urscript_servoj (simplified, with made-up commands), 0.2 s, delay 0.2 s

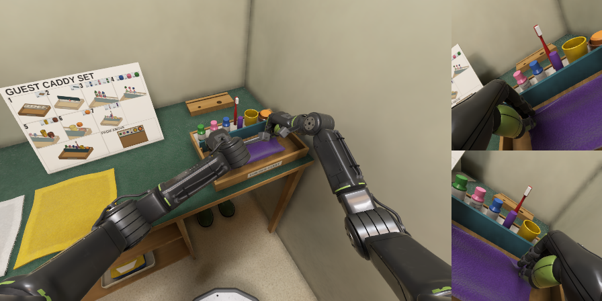R joints 40 18 -19 68 48 -53 -18, 664 -164 66, 20 23 -95, 87 40 28, 0, tips 14 37 125, 23 50 126, 3 50 125, -12 47 122, -27 49 109. L joints 44 3 -58 81 -12 -87 81, 588 6 64, 29 -1 -96, -87 -42 -26, 1, tips 15 -36 125, 21 -51 126, 5 -52 126, -13 -47 122, -28 -49 110. Torso joints 434. Base. Head 0 48. Camera 103 -1 601, 67 0 -75, 0 -100 0
right: servoj([0.7057, 0.3059, -0.3340, 1.1891, 0.8368, -0.9282, -0.3141])
right: rq_move(255)
right: set_thumb([0.014, 0.037, 0.125])
right: set_index([0.023, 0.050, 0.126])
right: set_middle([0.003, 0.050, 0.125])
right: set_ring([-0.012, 0.047, 0.122])
right: set_little([-0.027, 0.049, 0.109])
left: servoj([0.7704, 0.0469, -1.0098, 1.4151, -0.2136, -1.5227, 1.4101])
left: rq_move(253)
left: set_thumb([0.015, -0.036, 0.125])
left: set_index([0.021, -0.051, 0.126])
left: set_middle([0.005, -0.052, 0.126])
left: set_ring([-0.013, -0.047, 0.122])
left: set_little([-0.028, -0.049, 0.110])
set_torso([0.434])
set_base([0.000, 0.000, 0.0000])
set_head([-0.0007, 0.8393])

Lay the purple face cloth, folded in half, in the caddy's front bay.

right: servoj([0.6829, 0.3014, -0.3184, 1.1736, 0.8853, -0.8650, -0.3810])
right: set_thumb([0.018, 0.059, 0.116])
right: set_index([0.019, 0.037, 0.121])
right: set_middle([0.005, 0.045, 0.123])
right: set_little([-0.027, 0.050, 0.109])
left: servoj([0.7598, 0.0467, -1.0401, 1.4015, -0.2701, -1.5037, 1.4410])
left: rq_move(255)
left: set_thumb([0.017, -0.059, 0.117])
left: set_index([0.020, -0.038, 0.120])
left: set_middle([0.004, -0.046, 0.123])
left: set_ring([-0.013, -0.046, 0.122])
set_base([0.000, 0.000, -0.0002])
